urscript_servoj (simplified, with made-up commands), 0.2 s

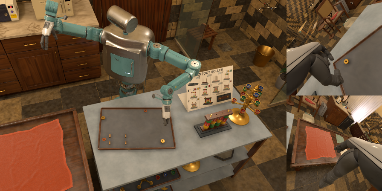R joints 123 58 -54 93 84 -115 31, 445 -363 1315, 0 0 -100, 100 0 0, 96, tips 15 -12 123, 21 106 124, 4 106 125. L joints 96 84 -94 114 54 -67 66, 483 458 957, -1 0 -100, -89 -46 1, 20, tips 17 -23 106, 17 -71 107, 6 -43 74. Torso joints 289. Base. Camera 1449 569 2281, -64 -18 -75, -35 94 7
right: servoj([2.1411, 1.0145, -0.9450, 1.6184, 1.4673, -2.0146, 0.5433])
right: rq_move(0)
right: set_thumb([0.015, -0.012, 0.123])
right: set_index([0.021, 0.106, 0.124])
right: set_middle([0.004, 0.106, 0.125])
left: servoj([1.6720, 1.4620, -1.6466, 1.9868, 0.9345, -1.1615, 1.1545])
left: rq_move(203)
left: set_thumb([0.017, -0.023, 0.106])
left: set_index([0.017, -0.071, 0.107])
left: set_middle([0.006, -0.043, 0.074])
set_torso([0.289])
set_base([0.000, 0.000, 0.0000])

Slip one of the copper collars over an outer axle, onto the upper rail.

right: servoj([2.1377, 1.0159, -0.9457, 1.6192, 1.4674, -2.0116, 0.5435])
left: servoj([1.7040, 1.2911, -1.7366, 1.9526, 0.8773, -1.1687, 1.2867])
left: rq_move(202)
left: set_thumb([0.017, -0.023, 0.107])
left: set_index([0.017, -0.072, 0.108])
left: set_middle([0.006, -0.043, 0.075])
